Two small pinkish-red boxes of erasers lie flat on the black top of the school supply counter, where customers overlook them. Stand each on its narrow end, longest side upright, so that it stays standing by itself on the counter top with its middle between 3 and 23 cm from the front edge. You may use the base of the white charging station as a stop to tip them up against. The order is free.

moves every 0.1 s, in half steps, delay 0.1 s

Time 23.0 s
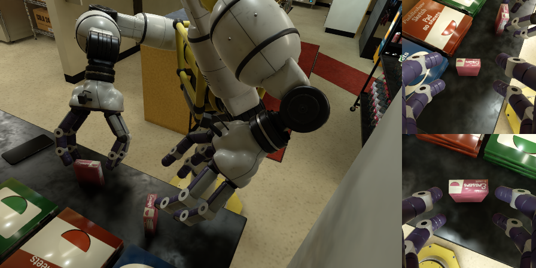C539 R429647397496583444400499506098t530438735i529562735m471562735r471438735e397591557 L495622355430571501500499600100t529562735i529437734m471437734r471563735e491514442

R505418547
R505418547
R504424545
R504446531
R502466519
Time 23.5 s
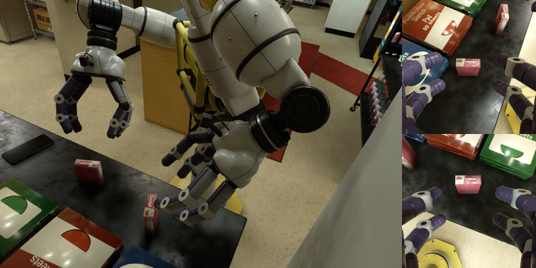C539 R430624410495582443400498506100t530437735i529563734m471562735r471438735e396581567 L495622355429571501501499600100t529562735i529437734m471437734r471563735e491514441

R502484508
hold
hold
hold
hold
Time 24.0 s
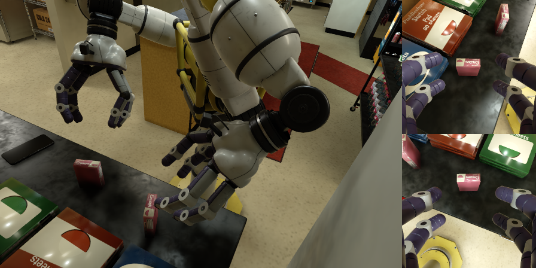C539 R430619413496583444400499506100t530437735i529563734m471562735r471438735e396578568 L495622355430571501500500600100t529562735i529437734m471437734r471563735e491514442

hold
hold
hold
hold
hold
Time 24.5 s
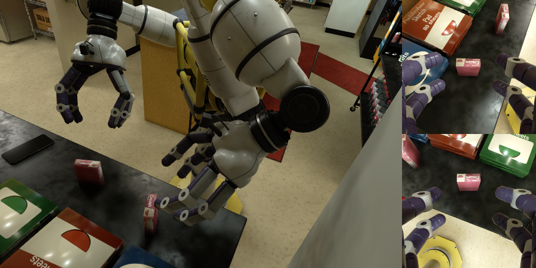C539 R430619413496583444400499506100t530437735i529563734m471562735r471438735e396578568 L495622355430571501500500600100t529562735i529437734m471437734r471563735e491514442

hold
hold
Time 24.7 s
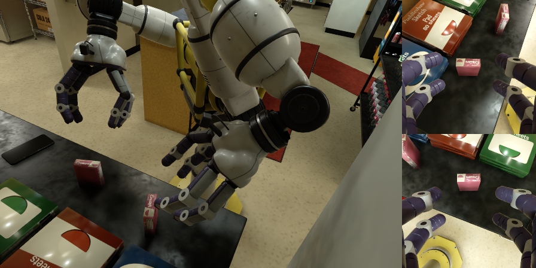C539 R430619413496583444400499506100t530437735i529563734m471562735r471438735e396578568 L495622355430571501500500600100t529562735i529437734m471437734r471563735e491514442

hold
hold
hold
hold
hold
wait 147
done
